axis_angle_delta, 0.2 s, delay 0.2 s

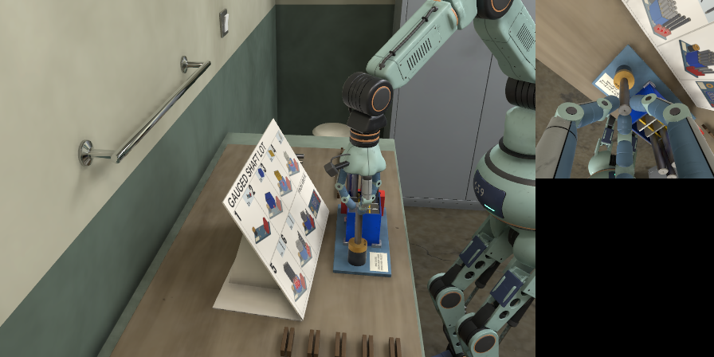R 523 215 175, 0 0 -100, -8 -100 0, 15, tips 0 -16 147, 14 8 147, -13 8 147. Base. Camera 873 1107 750, -15 -87 -47, -98 18 -3

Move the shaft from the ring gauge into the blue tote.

position: 0.0 0.0 0.0; gripper: 0.0; thumb: 0.0 1.7 -0.9; index: -2.2 -1.2 -1.4; middle: 2.2 -1.2 -1.4
base: 0.0 0.0 0.0
